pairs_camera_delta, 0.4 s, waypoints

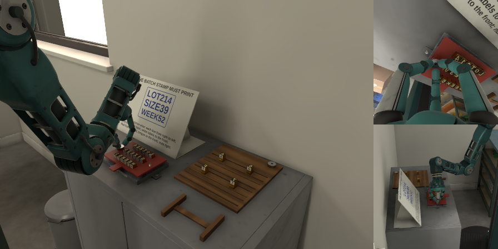R -227 60 955, 1 90 43, 77 27 -58, 14, tips 0 -15 152, 13 7 153, -13 8 153. Base. Camera 1426, 0 -90 -43

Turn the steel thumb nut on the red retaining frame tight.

position x=+0 y=+7 z=+4 rotation rx=+0.3 ry=-15.8 rz=-7.3 thumb thumb_x=+0 thumb_y=+1 thumb_z=+0 index index_x=+0 index_y=+0 index_z=-1 middle middle_x=+0 middle_y=+1 middle_z=+0 | base forward=+0 left=+0 turn_left=+0.0
